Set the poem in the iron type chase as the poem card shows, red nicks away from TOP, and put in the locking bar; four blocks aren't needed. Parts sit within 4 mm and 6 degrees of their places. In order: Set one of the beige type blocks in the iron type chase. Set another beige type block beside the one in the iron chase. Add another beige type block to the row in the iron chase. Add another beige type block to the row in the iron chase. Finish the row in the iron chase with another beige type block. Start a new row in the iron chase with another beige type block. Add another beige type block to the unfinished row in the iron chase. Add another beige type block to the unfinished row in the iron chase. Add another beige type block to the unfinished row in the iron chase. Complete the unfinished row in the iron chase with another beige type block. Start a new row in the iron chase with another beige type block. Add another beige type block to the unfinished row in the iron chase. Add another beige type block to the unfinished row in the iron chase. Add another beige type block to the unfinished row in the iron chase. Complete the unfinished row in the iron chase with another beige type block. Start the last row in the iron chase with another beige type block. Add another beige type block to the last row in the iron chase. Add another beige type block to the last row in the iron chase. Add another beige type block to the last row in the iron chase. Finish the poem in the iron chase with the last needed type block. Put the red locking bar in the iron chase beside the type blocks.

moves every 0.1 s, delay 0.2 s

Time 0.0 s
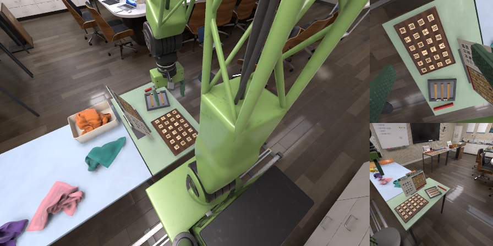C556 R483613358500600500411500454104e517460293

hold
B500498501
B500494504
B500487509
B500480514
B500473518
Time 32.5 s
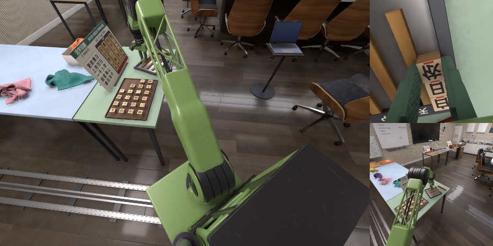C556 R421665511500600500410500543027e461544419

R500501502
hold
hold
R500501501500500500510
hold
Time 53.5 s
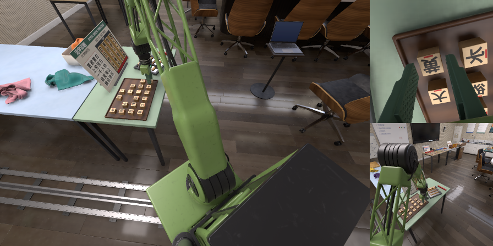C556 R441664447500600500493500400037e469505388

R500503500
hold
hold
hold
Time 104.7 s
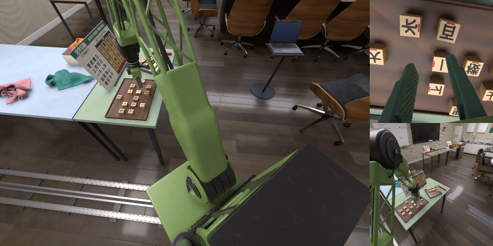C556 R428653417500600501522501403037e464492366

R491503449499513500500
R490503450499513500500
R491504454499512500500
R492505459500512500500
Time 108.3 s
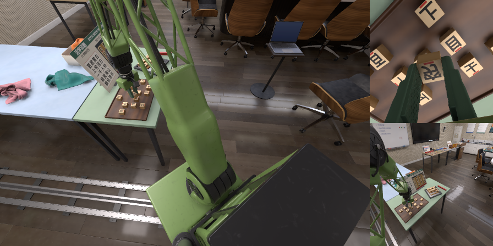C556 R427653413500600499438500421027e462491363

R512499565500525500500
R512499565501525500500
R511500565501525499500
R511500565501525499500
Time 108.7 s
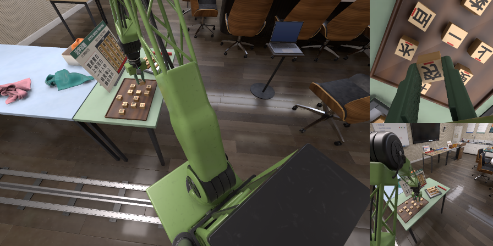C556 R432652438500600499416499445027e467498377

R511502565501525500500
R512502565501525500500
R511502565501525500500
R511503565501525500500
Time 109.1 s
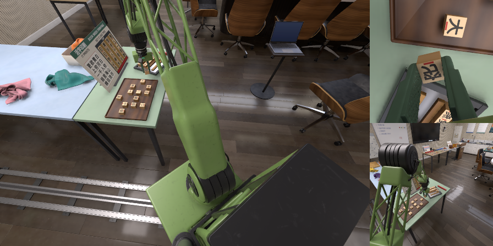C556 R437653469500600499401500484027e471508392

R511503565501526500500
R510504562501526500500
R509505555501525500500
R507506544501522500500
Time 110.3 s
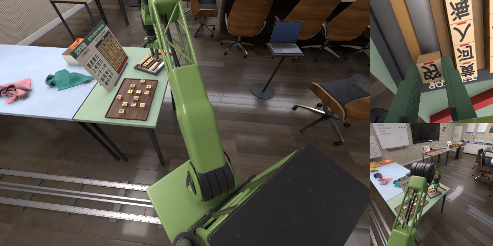C556 R444657507500600500410500543027e476531415

R500510501
R500513501
R500512500
R500511500
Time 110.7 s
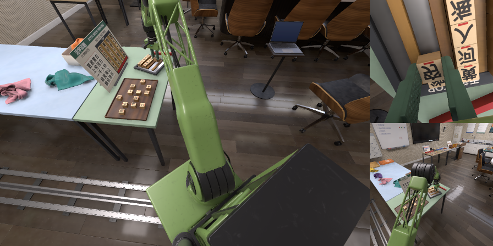C556 R444661507500600500410500543027e475533417

R500508500
R501506501
R501504501
R501502501
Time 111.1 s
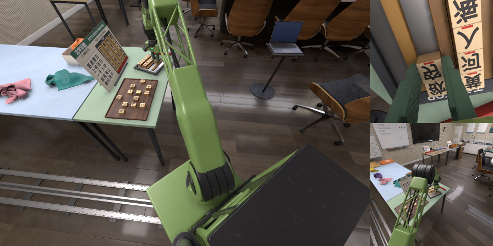C556 R445665507500600500410500543027e475534418

R500501501
hold
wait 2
R500500501500500500510
hold
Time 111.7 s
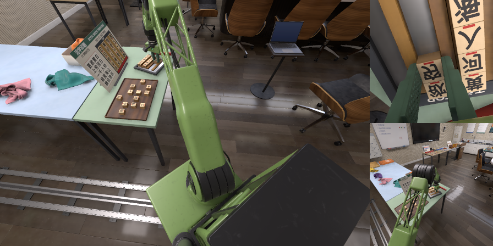C556 R444665508500600500410500543027e475535418

hold
hold
R500494500
R500484500
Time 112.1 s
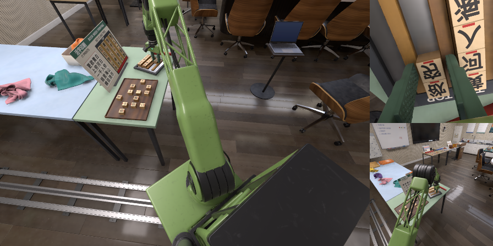C556 R445665508500600500410500543037e475535418

R499476497500502500500
R497475490500505500500
R494480480500508500500
R491487469500512500500
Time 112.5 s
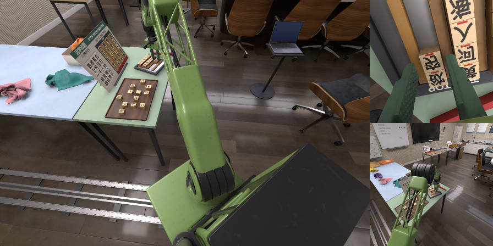C556 R444657506500600500411500546037e476530415

R487495459500513500500
R484497452500514500500
R484497449500514500500
R484498448499514500500
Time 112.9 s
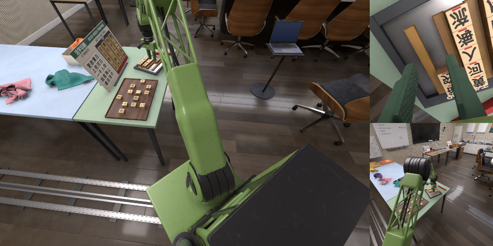C556 R439653490500600500421500562037e473519405

R484498448499513500500
R484498449500513500500
R484499449500514500500
R484499449499514500500
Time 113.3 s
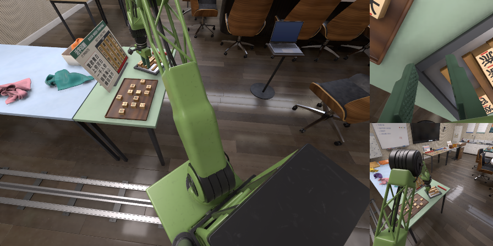C556 R432652468500600501435500576037e468509392

R484500449499514500500
R484500448499514500500
R484501448499513500500
R484501449500513500500
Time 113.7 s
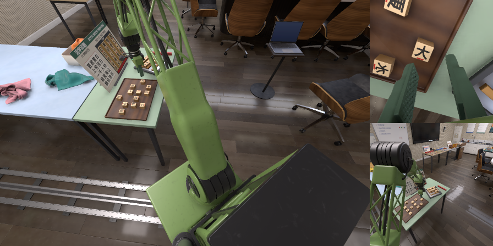C556 R425652446500600500453500588037e464502380

R484502449500514500500
R484502448499514501500
R484503449499513501500
R484503449500513500500
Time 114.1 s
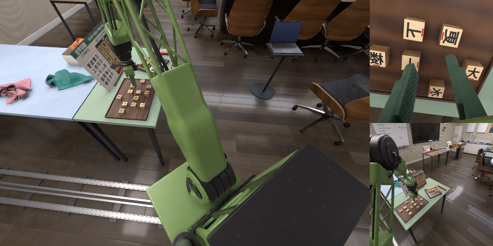C556 R417653421500600500474500597037e458496369

R484503451500514500500
R486504455499514500500
R489506464499512500500
R492508475499510500500
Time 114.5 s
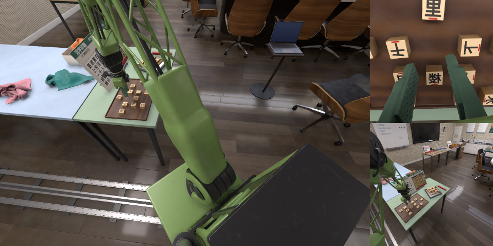C556 R411655401500600500494499600037e452493358

R496507486499507500500
R498503495
R499500499500501500500
R500500500
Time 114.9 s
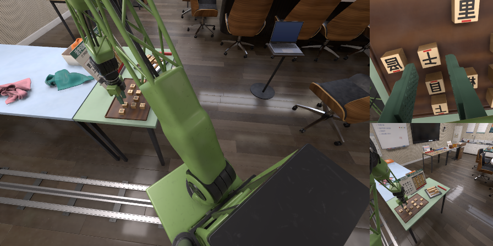C556 R409657396500600500502500600037e449493356

hold
hold
R500509499
R500517499
R500519499
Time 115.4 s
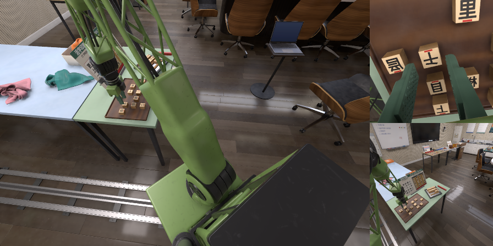C556 R409657396500600500502500600037e448494356

R501515499
R501511499
R500507500
R500503500
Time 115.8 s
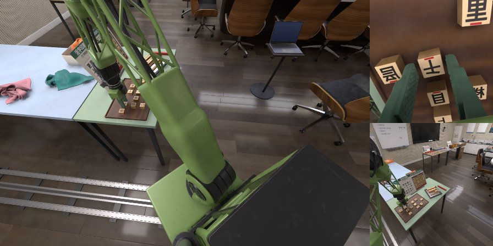C556 R409665396500600500502500600037e445498360

hold
hold
hold
R500500500500500500483
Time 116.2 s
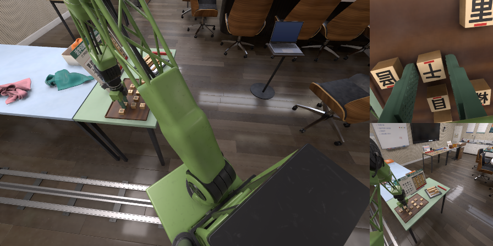C556 R409666396500600500502500600037e444498360

hold
hold
hold
hold
hold
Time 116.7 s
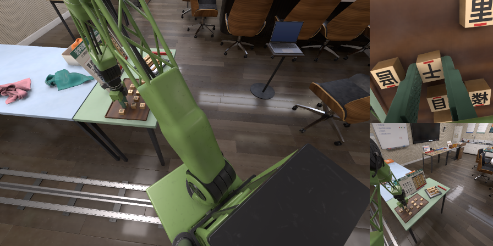C556 R409666396500600500502500600027e444498360

R500494500500500500504
R500484500
R501476504500498500500
R503474510500494500500
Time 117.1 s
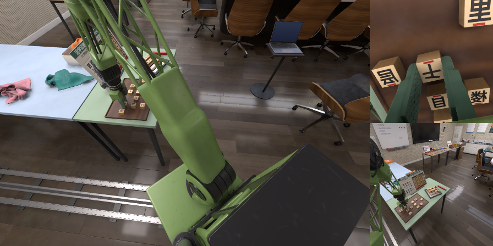C556 R409663396500600500502500600027e446496359

R506480521500491500500
R509488533500488500500
R513495544500485500500
R515497550500485500500
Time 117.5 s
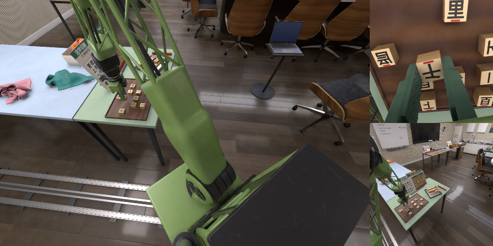C556 R412654404500600500490500599027e453493359

R516497553500485500500
R516498554500485500500
R516498554501485500500
R516499553501485500500
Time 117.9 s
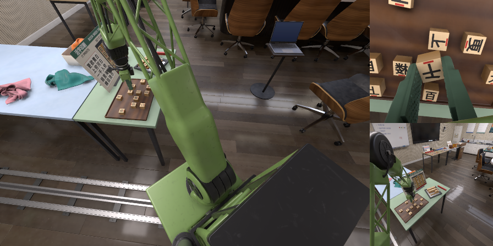C556 R418653426500600499468501595027e459497371

R516500553501485500500
R516500554501485500500
R516500554501485500500
R516501554500484500500
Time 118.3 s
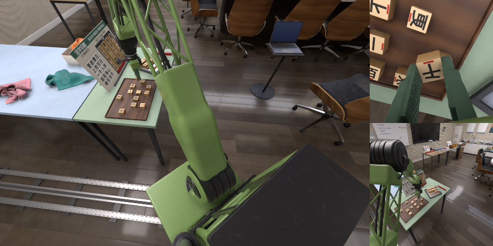C556 R425653449500600500447500585027e464503382

R516502554500485500500
R516502554501485500500
R516502553501485500500
R516503553501485500500
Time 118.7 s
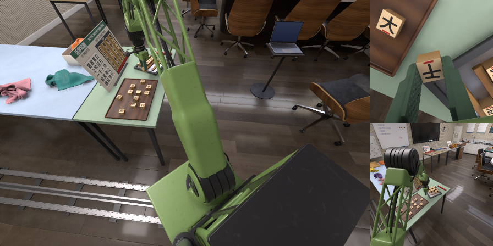C556 R432653472500600499429500571027e469512395

R516504551501485500500
R514505547500485500500
R511506538500486500500
R507509526501489500500
